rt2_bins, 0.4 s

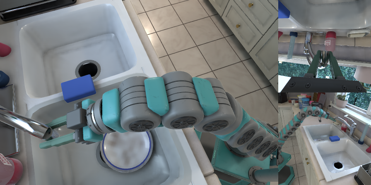R 692 359 1073, 78 45 -43, -50 86 0, 28. Camera 458 371 1496, 17 -39 -90, -94 -35 -2

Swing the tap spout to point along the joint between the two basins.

0 131 92 128 128 128 125 192
